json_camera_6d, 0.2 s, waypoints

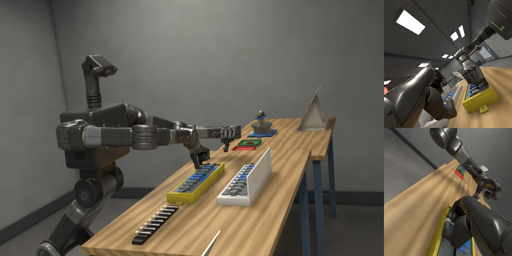R 36 185 2017, 18 94 28, 31 -32 89, 1, tips 17 34 107, 19 56 108, 7 44 68, -10 41 60, -21 40 55. L 152 90 2080, -17 72 -67, 24 69 68, 22, tips 17 -22 107, 17 -73 108, 7 -44 74, -10 -40 66, -21 -39 59. Base. Camera 580, -11 -98 -18
{"right": {"position": [0.036, 0.185, 2.017], "rotation": [-0.933, 0.078, 0.352, 0.310, -0.323, 0.894], "gripper": 0.001, "thumb": [0.017, 0.034, 0.107], "index": [0.019, 0.056, 0.108], "middle": [0.007, 0.044, 0.068], "ring": [-0.010, 0.041, 0.060], "little": [-0.021, 0.040, 0.055]}, "left": {"position": [0.152, 0.090, 2.080], "rotation": [-0.956, 0.049, 0.290, 0.243, 0.688, 0.684], "gripper": 0.022, "thumb": [0.017, -0.022, 0.107], "index": [0.017, -0.073, 0.108], "middle": [0.007, -0.044, 0.074], "ring": [-0.010, -0.040, 0.066], "little": [-0.021, -0.039, 0.059]}, "base": [0.000, 0.000, 0.000]}

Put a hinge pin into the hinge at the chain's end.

{"right": {"position": [0.050, 0.185, 2.011], "rotation": [-0.934, 0.070, 0.351, 0.313, -0.318, 0.895], "gripper": 0.002, "thumb": [0.017, 0.033, 0.107], "index": [0.019, 0.057, 0.108], "middle": [0.007, 0.044, 0.067], "ring": [-0.010, 0.041, 0.060], "little": [-0.021, 0.040, 0.055]}, "left": {"position": [0.153, 0.091, 2.080], "rotation": [-0.958, 0.051, 0.282, 0.238, 0.688, 0.686], "gripper": 0.021, "thumb": [0.017, -0.022, 0.107], "index": [0.017, -0.073, 0.108], "middle": [0.007, -0.043, 0.073], "ring": [-0.010, -0.040, 0.065], "little": [-0.021, -0.040, 0.059]}, "base": [0.000, 0.000, 0.000]}
